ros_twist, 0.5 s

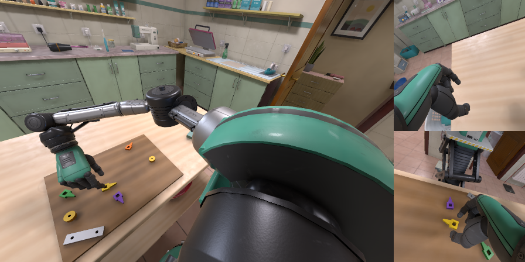R 456 -149 853, -14 -23 -96, -86 52 0, 20, tips 15 23 124, 16 71 125, 7 43 74, -10 40 66, -22 39 59. L 550 303 1000, 0 -26 -97, -100 0 0, 31, tips 15 -15 124, 15 -79 125, 6 -44 74, -10 -40 66, -21 -39 60. Base. Head -61 36. Camera 103 -76 1295, 31 -71 -63, -87 -49 12

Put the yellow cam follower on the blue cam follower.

right_twist: {linear: {x: 0.003, y: 0.007, z: -0.003}, angular: {x: 0.01, y: -0.01, z: 0.04}}
right_gripper: {position: 0.019}
right_thumb: {thumb_x: 0.000, thumb_y: 0.000, thumb_z: 0.000}
right_index: {index_x: 0.000, index_y: 0.000, index_z: 0.000}
right_middle: {middle_x: 0.000, middle_y: 0.000, middle_z: 0.000}
right_ring: {ring_x: 0.000, ring_y: 0.000, ring_z: 0.000}
right_little: {little_x: 0.000, little_y: 0.000, little_z: 0.000}
left_twist: {linear: {x: 0.000, y: 0.000, z: 0.000}, angular: {x: 0.00, y: 0.00, z: 0.00}}
left_gripper: {position: 0.031}
left_thumb: {thumb_x: 0.000, thumb_y: 0.000, thumb_z: 0.000}
left_index: {index_x: 0.000, index_y: 0.000, index_z: 0.000}
left_middle: {middle_x: 0.000, middle_y: 0.000, middle_z: 0.000}
left_ring: {ring_x: 0.000, ring_y: 0.000, ring_z: 0.000}
left_little: {little_x: 0.000, little_y: 0.000, little_z: 0.000}
cmd_vel: {linear: {x: 0.000, y: 0.000}, angular: {z: 0.000}}
head: {pan: 0.00, tilt: 0.00}
